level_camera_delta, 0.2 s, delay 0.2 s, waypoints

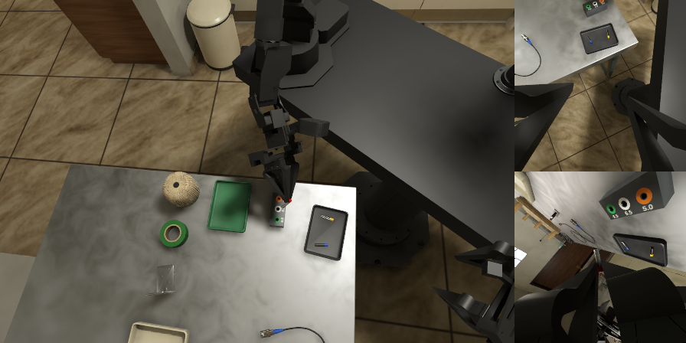R -6 577 172, 19 44 -88, 48 74 47, 5. L 242 514 16, -43 87 25, 71 15 69, 66. Camera 676, -11 92 37, 99 12 0

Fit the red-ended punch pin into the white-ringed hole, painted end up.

R489503510506535461496 L500500500500500500500
